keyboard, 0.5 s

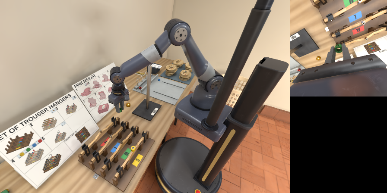R -126 574 626, -1 100 0, -60 -1 -80, 23. Base. Camera 776, 2 60 80, 100 -4 0

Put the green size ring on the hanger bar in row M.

> d16 f38 s125 q6 x23
